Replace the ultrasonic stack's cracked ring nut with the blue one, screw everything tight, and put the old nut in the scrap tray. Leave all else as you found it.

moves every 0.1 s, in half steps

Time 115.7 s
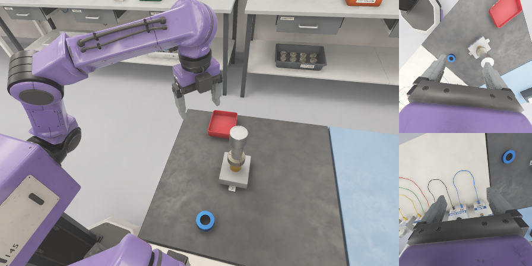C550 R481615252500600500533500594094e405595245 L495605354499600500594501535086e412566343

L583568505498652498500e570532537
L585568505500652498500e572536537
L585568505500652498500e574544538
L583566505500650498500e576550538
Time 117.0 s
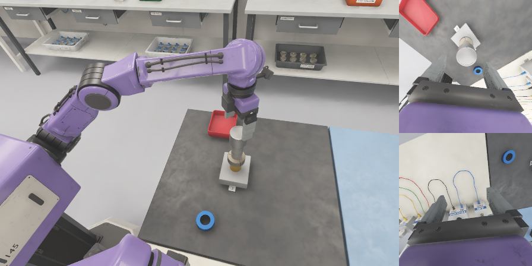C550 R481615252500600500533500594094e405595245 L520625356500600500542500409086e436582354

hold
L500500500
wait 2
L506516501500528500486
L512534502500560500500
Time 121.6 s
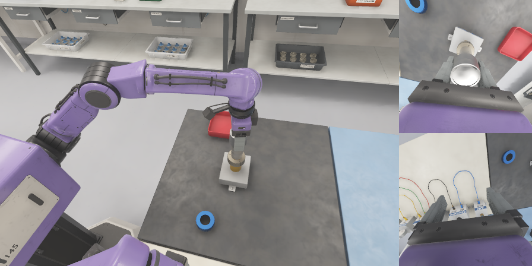C550 R481615252500600500533500594094e405596245 L521643356500600500493500600053e437583356

L505498503500334500500
L505498503500334500500
L505498503500332500500
L505498503500332500500
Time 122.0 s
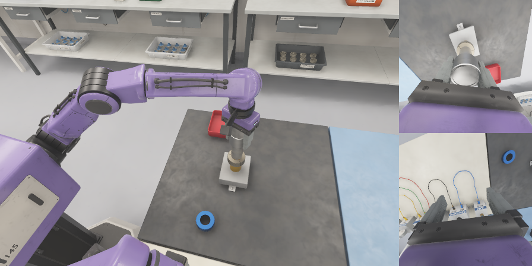C550 R481615252500600500533500594094e405596245 L521642356500600500419500558053e437584352

L505498503500332500500
L505498503500334500500
L505498503500334500500
L505498503500334500500
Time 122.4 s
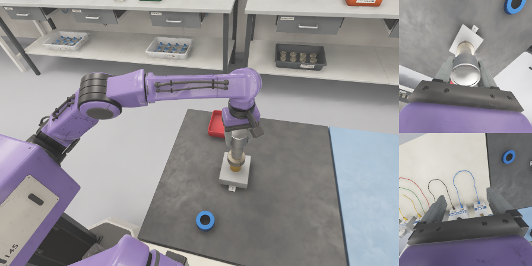C550 R481615252500600500533500594094e405596245 L521642356500600500403500475053e438585349

L505498503500334500500e505512477
L505498503500352500500
L505500503500396500500
L505500503500442500500
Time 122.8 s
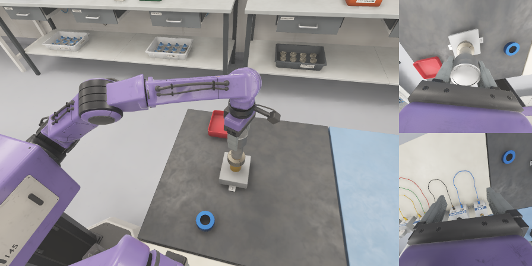C550 R481615252500600500533500594094e405596245 L521642356500600500443500418053e438586345

hold
hold
hold
hold
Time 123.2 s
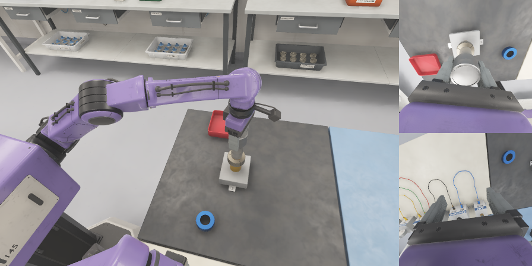C550 R480615252500600500533500594094e405595245 L521642356500600500449500414053e438586345

L505500503500498500513
hold
hold
hold
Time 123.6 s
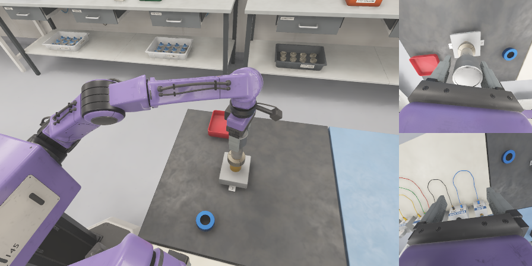C550 R481615252500600500533500594094e405595245 L522643356500600500449500414066e438586345

L498496500500518500500
L498498500500564500500
L500500500500612500500
L500500500500646500500
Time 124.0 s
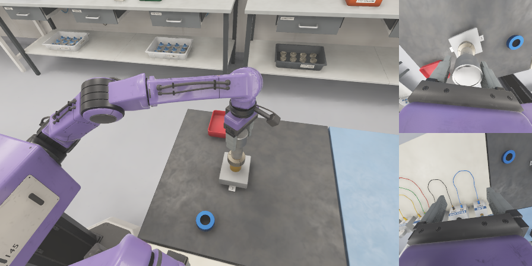C550 R481615252500600500533500594094e405595245 L522643356500600500423500436066e438586346

L498500500500660500500
L498498498500666500500e497492516
L498498500500668500500
L498498500500668500500
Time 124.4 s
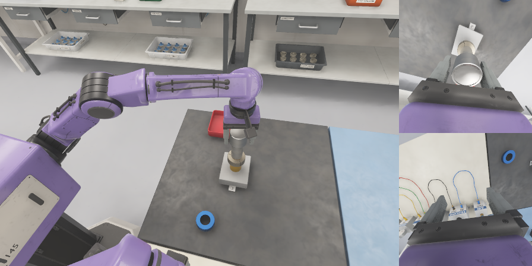C550 R481615252500600500533500594094e405595245 L521642356500600500402500518066e438585349

L500500500500668500500
L498500500500668500500
L498500498500668500500
L498500500500668500500
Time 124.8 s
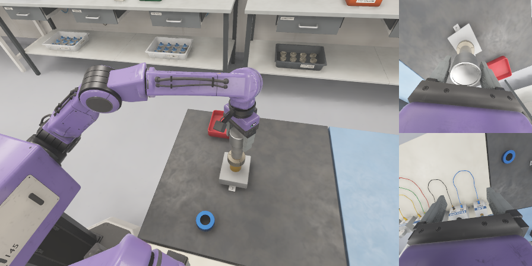C550 R481615252500600500533500594094e405595245 L521642356500600500453500588066e437583353

L500498498500668500500
L500498500500668500500e501500527
L500498500500668500500
L498500500500668500500
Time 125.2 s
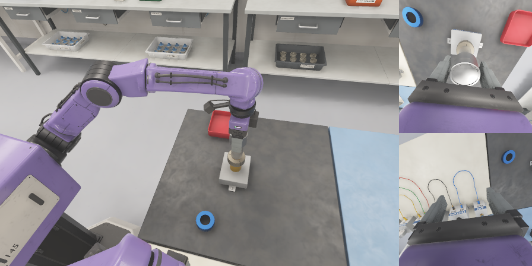C550 R481615252500600500533500594094e405596245 L521642356500600500539500592066e437583358

L498500500500668500500
L498500500500668500500
L500498500500668500500
L500498500500668500500
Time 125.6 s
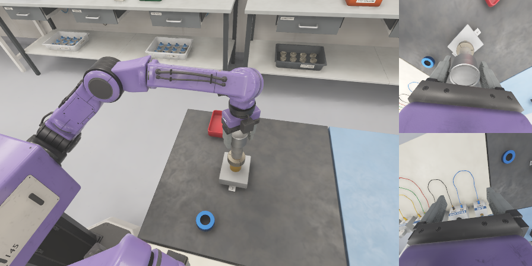C550 R481615252500600500533500594094e405596245 L521642356500600500593500538066e437583363

L500498498500668500500
L500500500500668500500
L500500500500668498500
L500500500500668498500
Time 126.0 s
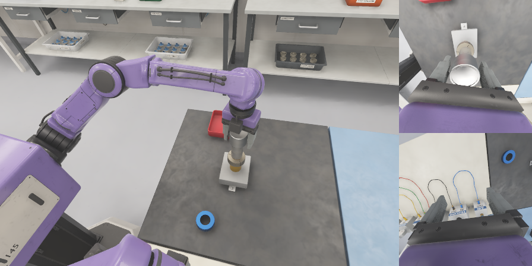C550 R481615252500600500533500594094e405596245 L521642356500600500581500442066e438585369

L498500500500668500500
L498498500500668500500
L498500500500668500500
L500500500498668500500
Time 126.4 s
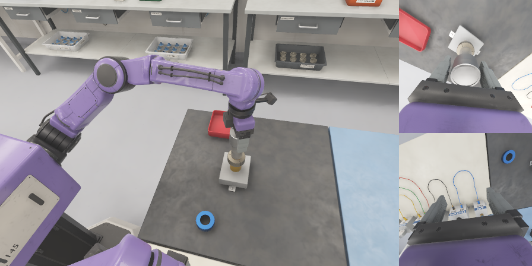C550 R481615252500600500533500594094e405596245 L521642356500600500506500400066e439588374

L500500500498648500500
L500498500500604500500
hold
hold
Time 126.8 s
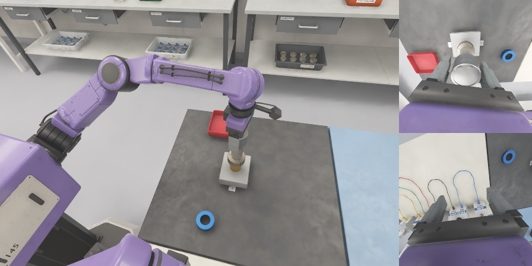C550 R481615252500600500533500594094e405596245 L521642356500600500452500412066e440590378

hold
hold
hold
L500500500500500500460
L500500500500500500460
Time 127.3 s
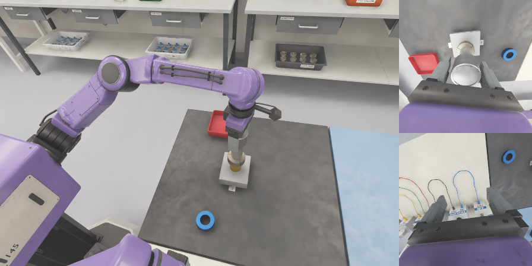C550 R481615252500600500533500594094e405596245 L521642356500600500451500413058e440590378

L500500500500500500460
L500500500500500500490
L500500500500480500490
L500500500500436500490
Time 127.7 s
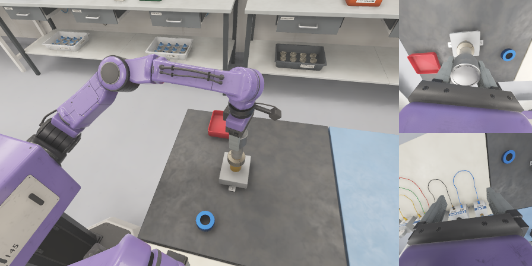C550 R481615252500600500533500594094e405596245 L521642356500600500455500411053e440590378

L500500500500388500500
L500500500500356500500
L500500500500340500500
L500500500500334500500
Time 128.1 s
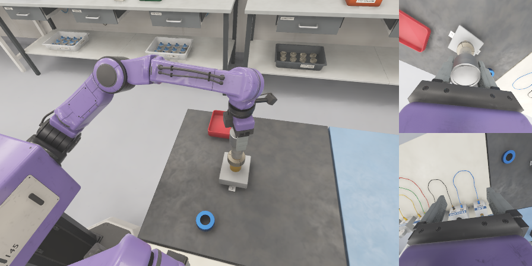C550 R481615252500600500533500594094e405596245 L521642356500600500526500403053e439588374

L500500500500332500500
L500500500500332500500
L500500500500332500500
L500500500500332500500
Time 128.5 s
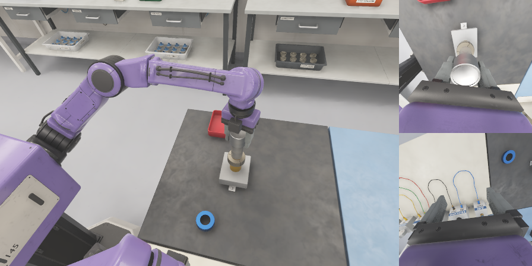C550 R481615252500600500533500594094e405596245 L521642356500600500591500460053e438585369

L500500500500332500500
L500500500502332500500
L500500500502332500500
L500500500502332500500
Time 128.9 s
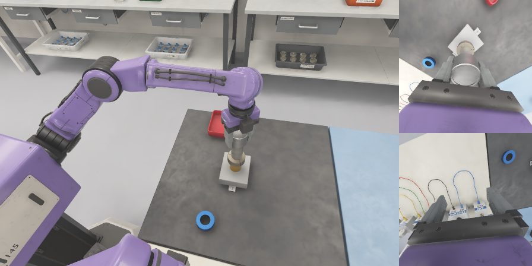C550 R481615252500600500533500594094e405596245 L521642356500600500589500546053e437583363

L500500500502332500500
L500500500500332500500
Re497494495 L500500500500332500500
L502500500500332500500
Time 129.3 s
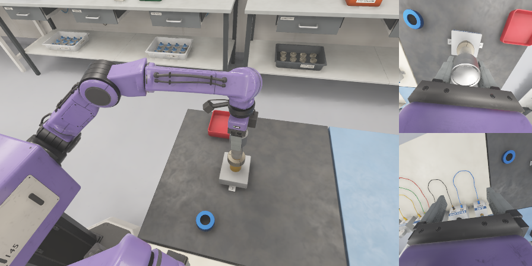C550 R481615252500600500533500594094e405596245 L521642356500600500520500598053e437582358

L502500500500332500500
L502500500500332500500
L502500500500332500500
L502500500500332500500
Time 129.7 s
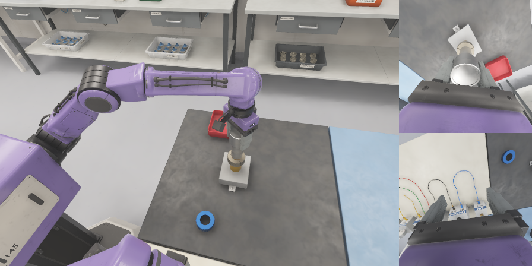C550 R481615252500600500533500594094e405595245 L521642356500600500436500577053e437583353

L502500500500332500500
L502500500500332500500
L502500500500332500500
L500500500500332500500e504510472
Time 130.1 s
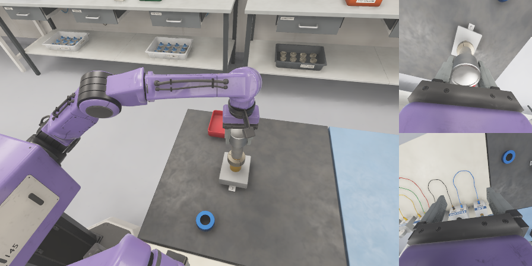C550 R481615252500600500533500594094e405595245 L521642356500600500400500498053e437584349

L500500500500332500500
L500500500500332500500
L500500500500350500500
L500500500500396500500
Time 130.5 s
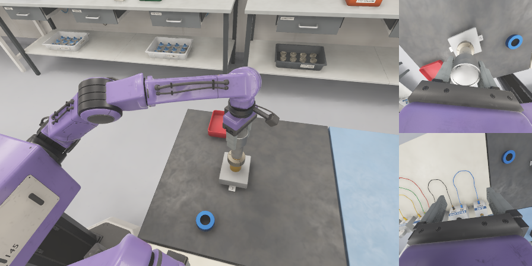C550 R481615252500600500533500594094e405595245 L521642356500600500435500424053e437585345

L500500500500442500500
hold
hold
hold
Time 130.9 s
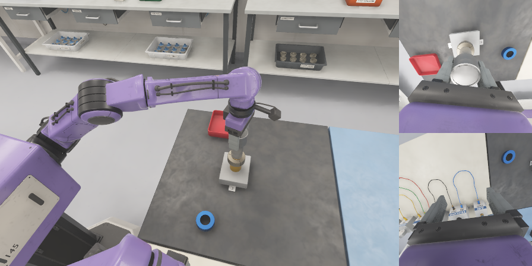C550 R481615252500600500533500594094e405596245 L521642356500600500449500414053e437586345

hold
L500500500500500500513
hold
hold
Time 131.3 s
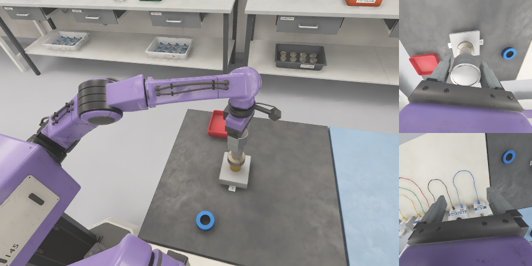C550 R481615252500600500533500594094e405596245 L521642356500600500449500414066e437586345

L500500500
L500500500500518500500
L500500500500564500500
L500500500500612500500
L500500500500646500500e499494514
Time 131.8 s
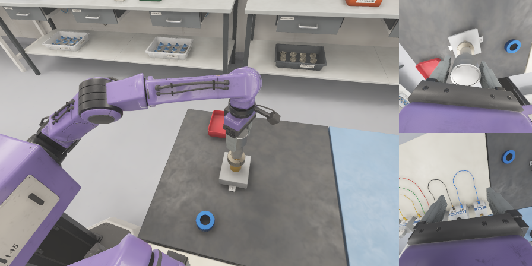C550 R481615252500600500533500594094e405595245 L521642356500600500429500429066e437585346

L500500500500660500500
L500500500500664500500
L500500500500666500500
L500498500500668500500
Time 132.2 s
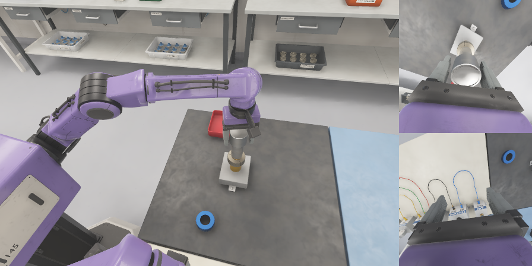C550 R481615252500600500533500594094e405595245 L521642356500600500400500507066e437584349

L498498500500668500500
L498498500500668500500e497494522
L498500500500668500500
L500500500500668500500
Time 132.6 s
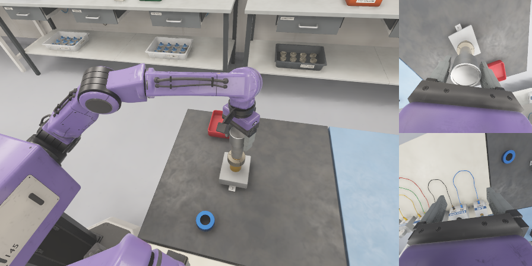C550 R481615252500600500533500594094e405595245 L521642356500600500434500575066e437583352

L500500500500668500500
L500500500500668500500
L500500500500668500500
L500500500500668500500
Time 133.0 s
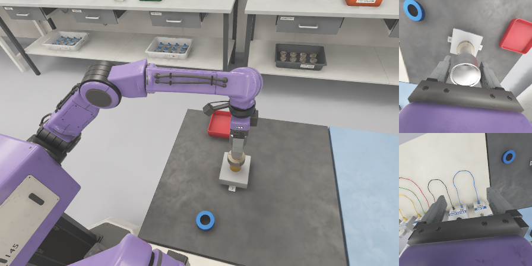C550 R481615252500600500533500594094e405595245 L521642356500600500528500596066e437583357

L500498500500668500500
L500498500500668500500
L500498500500668500500
L500498500500668500500
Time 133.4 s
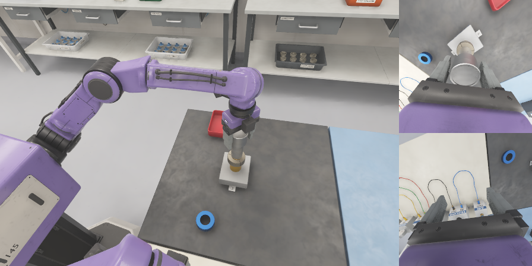C550 R481615252500600500533500594094e405595245 L521642356500600500592500538066e438583363

L500500500500668500500
L500500500500668500500
L500500500498668500500
L500500500498668500500
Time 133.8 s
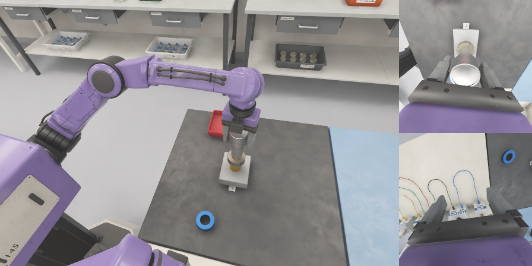C550 R481615252500600500533500594094e405595245 L521642356499600500587501452066e438585369

L500498500498668500500
L500498500500668498500
L500498500500668498500
L500500500500668498500
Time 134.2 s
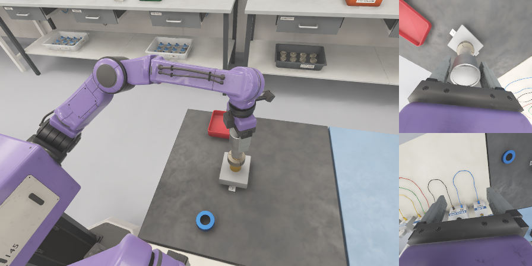C550 R481615252500600500533500594094e405595245 L521642356500600500517500401066e439588374

L500500500500650500500
L500500500500604500500
hold
hold
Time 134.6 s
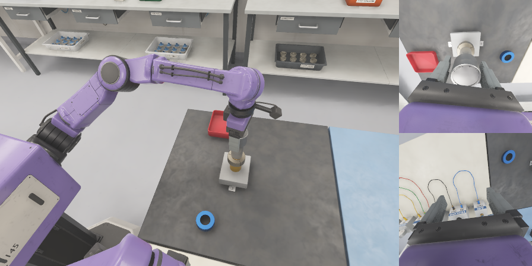C550 R481615252500600500533500594094e405595245 L521642356500600500454500411066e440590378

hold
hold
hold
L498500500500500500460
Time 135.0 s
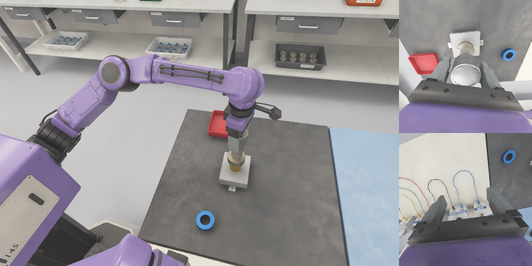C550 R481615252500600500533500594094e405595245 L521642356500600500451500413066e440590378

L498500500500500500460
L500500500500500500460
L500500500500500500490
L500500500500482500490
L500500500500436500490
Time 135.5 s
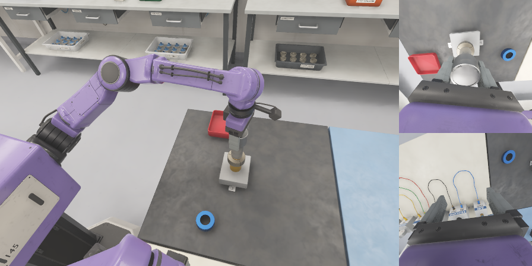C550 R481615252500600500533500594094e405595245 L521642356500600500452500412053e440590378

L500500500500388500500
L500500500500354500500
L500500500500340500500
L500500500500336500500
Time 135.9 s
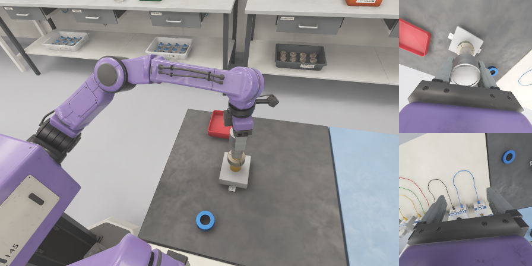C550 R481615252500600500533500594094e405595245 L521642356500600500505500400053e439588374

L500500500500334500500
L500500500500332500500
L500500500500332500500
L500500500500332500500
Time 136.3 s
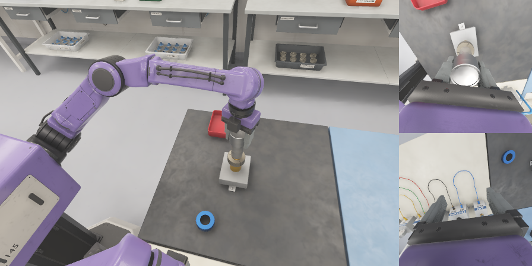C550 R481615252500600500533500594094e405595245 L521642356500600500586500450053e438585369

L500500500500332500500
L500500500500332500500
L500500500500332500500
L500500500502332500500
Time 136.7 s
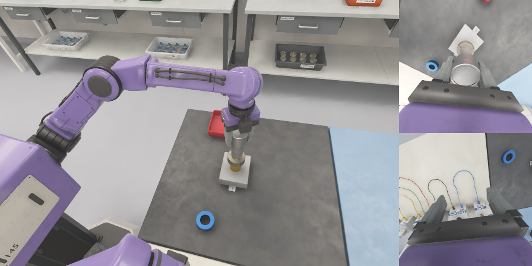C550 R481615252500600500533500594094e405595245 L521642356500600500593500536053e437583363

L500500500502332500500
L502500500502332500500
L502500500500332500500
L502500500500332500500
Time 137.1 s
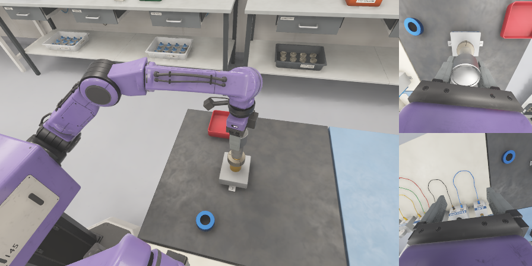C550 R481615252500600500533500594094e405595245 L521642356500600500531500595053e437583358

L502500500500332500500
L502500500500332500500
L502500500500332500500
L502500500500332500500e503508466
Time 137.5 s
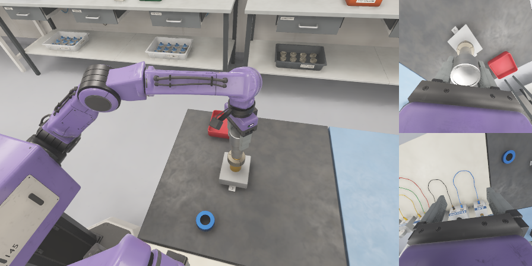C550 R481615252500600500533500594094e405595245 L521642356500600500445500584053e437583353

L502500500500330500500
L502500500500330500500
L502500500500332500500
L502500500500332500500
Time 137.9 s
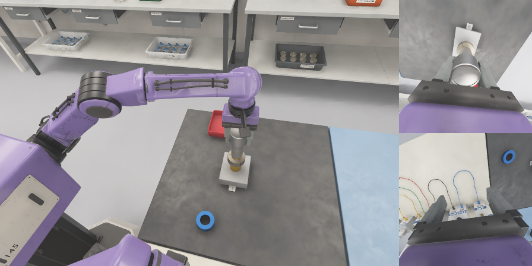C550 R481615252500600500533500594094e405595245 L521642356500600500400500509053e437584349

L502500500502332500500
L500500500500332500500
L500500500500350500500
L500500500500396500500
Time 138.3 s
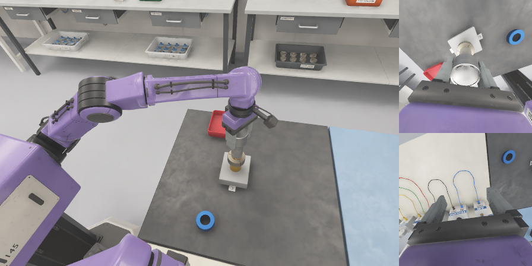C550 R481615252500600500533500594094e405595245 L521642356500600500429500429053e437585346

hold
hold
hold
hold
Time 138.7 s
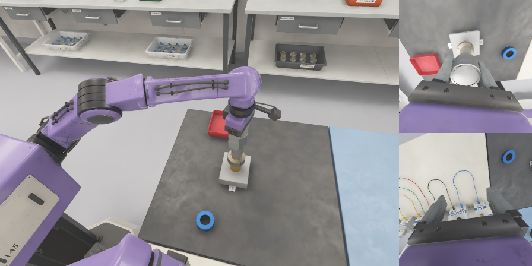C550 R481615252500600500533500594094e405595245 L521642356501600500449500414053e437585345

hold
L500500500500500502513
hold
hold
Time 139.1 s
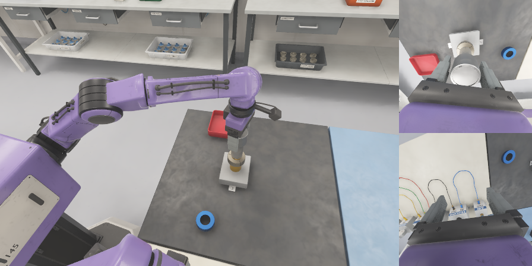C550 R481615252500600500533500594094e405595245 L521642356500600500449500414066e438586345

hold
L500500500500518500500e499502494
L500500500500564500500
L500500500500610500500
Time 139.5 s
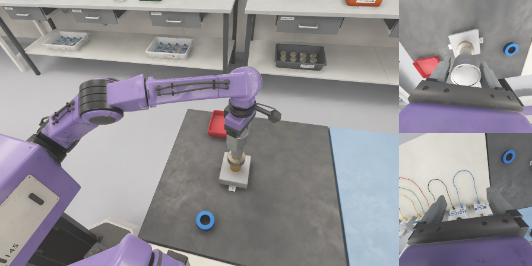C550 R481615252500600500533500594094e405595245 L521642356500600500436500423066e438586345

L500500500500644500500
L500498500500660498500
L500498502500666500500
L498498500500668500500
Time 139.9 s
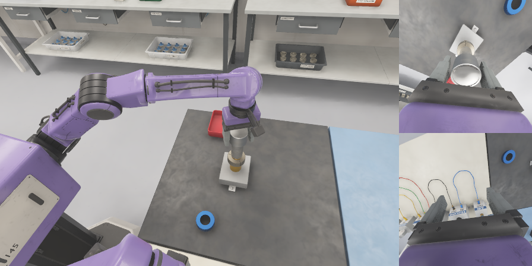C550 R481615252500600500533500594094e405595244 L521642356500600500400500496066e437584348

L498500500500668500500e498494520
L500500500500668500500
L500500500500668500500
L500500500500668500500
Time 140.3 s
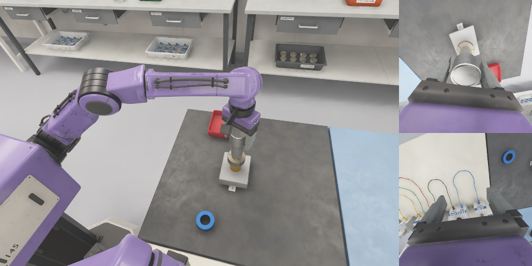C550 R481615252500600500533500594094e405595245 L521642356500600500434500575066e437583351

L500498500500668500500
L500498500500668500500
L500498500500668500500
L500500500500668500500
